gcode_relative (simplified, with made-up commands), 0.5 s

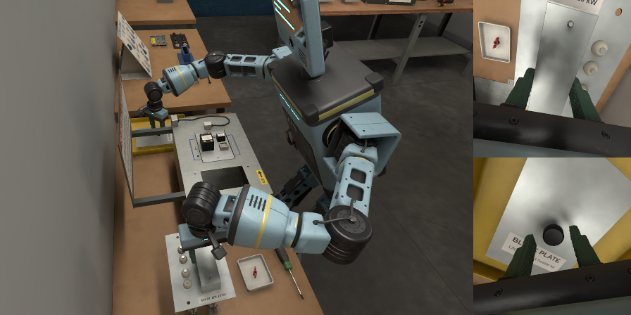R 600 -449 791, 0 0 -100, 70 -71 0, 48. L 536 389 985, -2 1 -100, 100 1 -2, 48. Base. Camera 618 822 1715, -24 -71 -66, -96 27 6

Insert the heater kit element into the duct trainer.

T1 G91 G1 X-55.9 Y18.4 Z31.6 A0.2 B0.0 C31.1 S41.9
T2 G91 G1 X-28.7 Y0.1 Z118.8 A-0.5 B0.4 C-14.7 S37.7
